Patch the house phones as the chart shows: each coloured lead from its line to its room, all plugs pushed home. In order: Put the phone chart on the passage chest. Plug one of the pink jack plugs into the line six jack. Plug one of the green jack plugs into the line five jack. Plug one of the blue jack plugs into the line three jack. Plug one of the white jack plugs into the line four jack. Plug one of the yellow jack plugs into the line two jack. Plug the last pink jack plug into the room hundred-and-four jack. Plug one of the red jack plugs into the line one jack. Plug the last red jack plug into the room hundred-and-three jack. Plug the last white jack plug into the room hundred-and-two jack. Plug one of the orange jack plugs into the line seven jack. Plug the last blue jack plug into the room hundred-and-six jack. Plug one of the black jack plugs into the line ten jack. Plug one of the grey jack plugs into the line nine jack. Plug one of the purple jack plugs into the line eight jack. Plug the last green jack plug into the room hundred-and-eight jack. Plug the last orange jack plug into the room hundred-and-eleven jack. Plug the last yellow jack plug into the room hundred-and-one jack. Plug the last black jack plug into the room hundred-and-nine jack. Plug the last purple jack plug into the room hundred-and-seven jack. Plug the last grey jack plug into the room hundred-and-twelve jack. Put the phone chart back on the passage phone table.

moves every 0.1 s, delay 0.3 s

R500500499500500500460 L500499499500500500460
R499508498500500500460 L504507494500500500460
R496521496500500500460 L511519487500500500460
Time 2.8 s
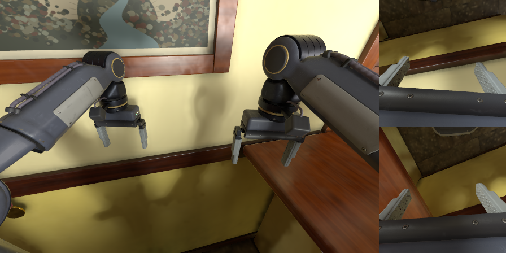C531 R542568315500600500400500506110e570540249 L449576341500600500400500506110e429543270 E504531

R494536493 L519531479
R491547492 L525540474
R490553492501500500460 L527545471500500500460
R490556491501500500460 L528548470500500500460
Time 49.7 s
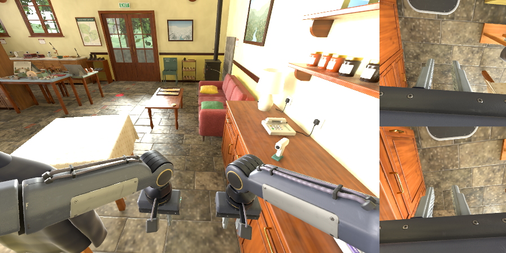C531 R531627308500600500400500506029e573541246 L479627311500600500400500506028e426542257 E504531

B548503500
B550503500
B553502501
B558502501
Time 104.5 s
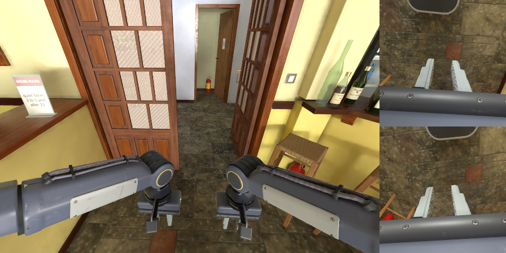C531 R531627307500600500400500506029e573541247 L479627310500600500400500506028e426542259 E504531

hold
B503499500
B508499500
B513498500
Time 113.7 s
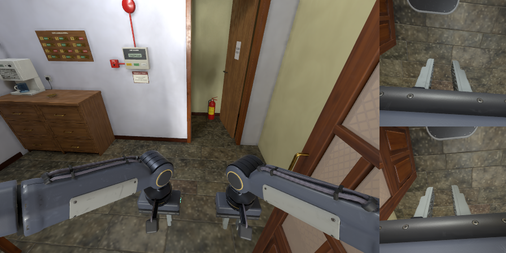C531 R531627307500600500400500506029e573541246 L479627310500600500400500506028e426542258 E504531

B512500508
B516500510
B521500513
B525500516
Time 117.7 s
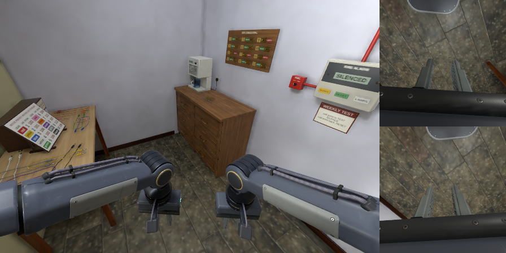C531 R531627307500600500400500506029e573541243 L479627310500600500400500506028e426542257 E504531

B553500533
B550500532
B545500529
B541500526
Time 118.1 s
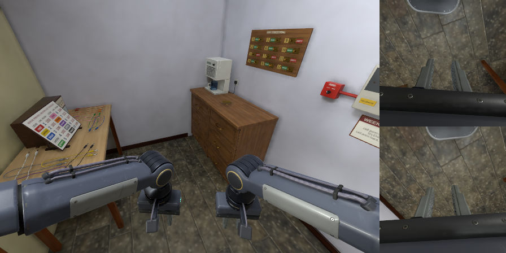C531 R531627307500600500400500506029e573541243 L479627310500600500400500506028e426542257 E504531

B538500524
B534500522
B530500519
B525499516
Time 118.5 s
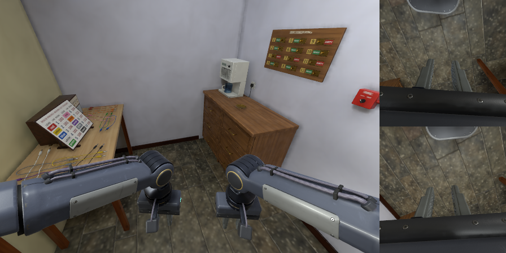C531 R531627307500600500400500506029e573541247 L479627310500600500400500506028e426542259 E504531

B521499513
B516500510
B513500508
B508500505
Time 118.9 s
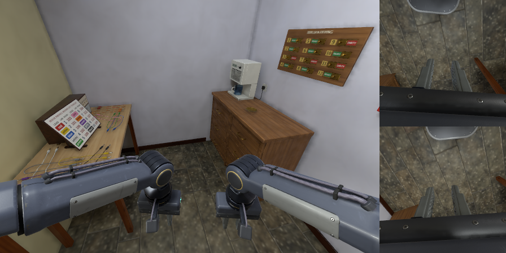C531 R531627307500600500400500506029e573541245 L479627310500600500400500506028e426542258 E504531

hold
hold
hold
B501500500
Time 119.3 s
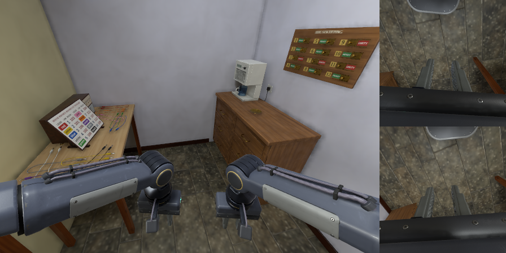C531 R531627307500600500400500506029e573541246 L479627310500600500400500506028e426542258 E504531

B505499501
B510499502
B516498503
B522497504
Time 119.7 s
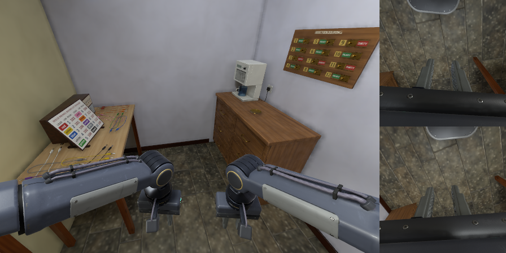C531 R531627308500600500400500506029e573541247 L479627311500600500400500506028e426542259 E504531

B528496505
B532496506
B537495506
B543494507
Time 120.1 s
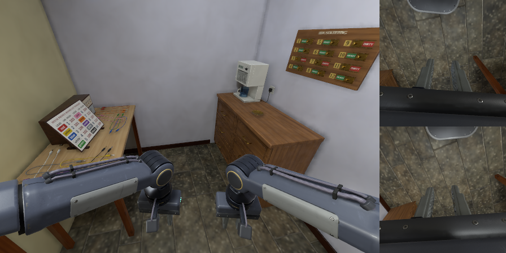C531 R531627308500600500400500507029e573541246 L479627311500600500400500506028e426542258 E504531

B548494508
B553494510
B555493510
B559492511
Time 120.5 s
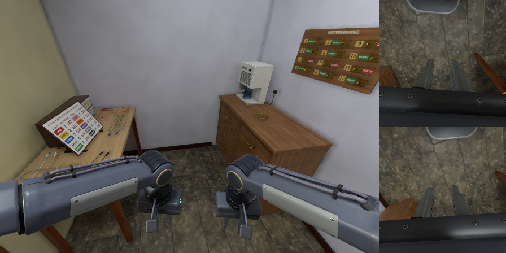C531 R531627308500600500400500506029e573541248 L479627311500600500400500506028e426542260 E504531

B563492511
B566492512
B568491512
B571491512
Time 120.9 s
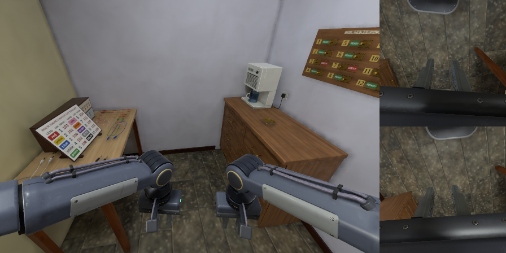C531 R531627308500600500400500506029e572541244 L479627311500600500400500506028e426542257 E504531

B574491513
B575491514
B576490514
B577490513
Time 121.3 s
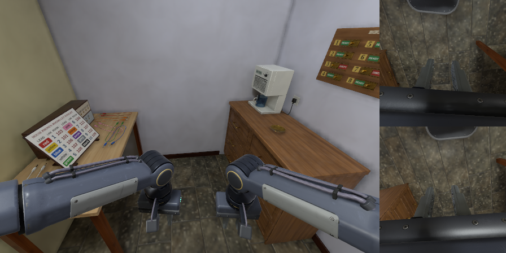C531 R531627308500600500400500506029e572541244 L479627311500600500400500506028e426542256 E504531

B577491513
B578491514
B579490514
B576490514
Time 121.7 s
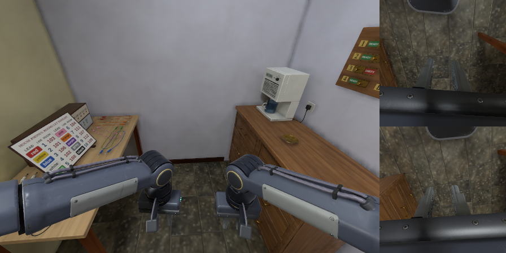C531 R531627308500600500400500506029e572541243 L479627311500600500400500506028e426542255 E504531

B576491514
B573491513
B571491512
B569491512
